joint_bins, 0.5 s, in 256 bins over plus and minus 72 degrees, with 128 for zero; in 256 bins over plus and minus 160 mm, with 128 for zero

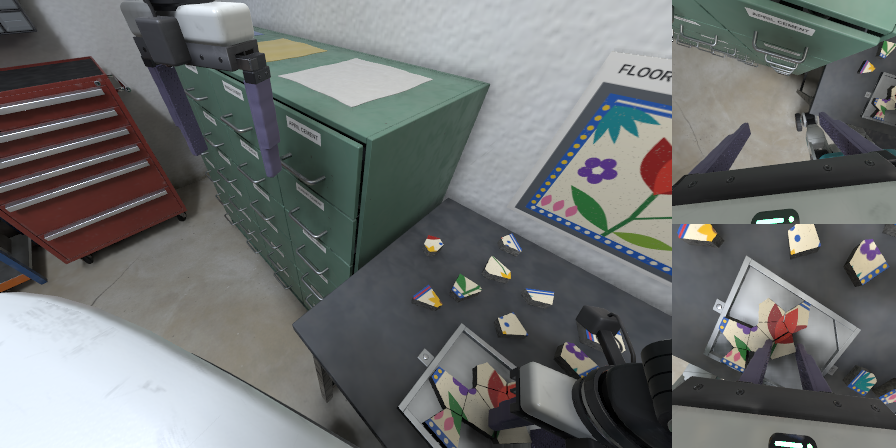R joints 75 57 -88 141 -104 89 86, 279 -192 40, 1 0 -100, -3 -100 0, 44. L joints -16 131 36 107 131 -91 36, 374 303 312, 0 0 -100, 0 -100 0, 128. Torso joints 330. Base. Camera 143 33 500, 63 29 -72, 41 -91 0

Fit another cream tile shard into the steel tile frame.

128 128 128 128 129 128 128 140 128 128 128 128 128 128 128 255 128 128 128 128
